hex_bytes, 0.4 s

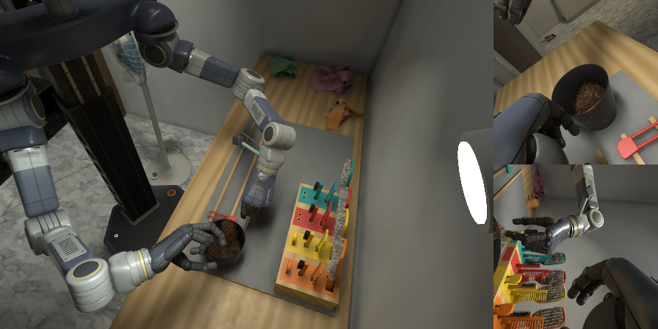R -45 598 236, 88 47 -10, 29 -35 89, 34, tips 15 22 124, 23 71 125, 6 71 125, -10 41 66, -21 39 60. L 30 726 425, -11 99 2, 33 2 94, 23, tips 15 -21 124, 15 -74 126, 6 -43 74, -10 -40 66, -21 -39 59. Base. Camera 850, 3 78 63, 100 -4 0

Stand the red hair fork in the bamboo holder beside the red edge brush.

800800800800800800A4980080080080080080080080080080080080080080080097187298C7FFC3A816C23800800800800800800800800800800800800800800800800800800
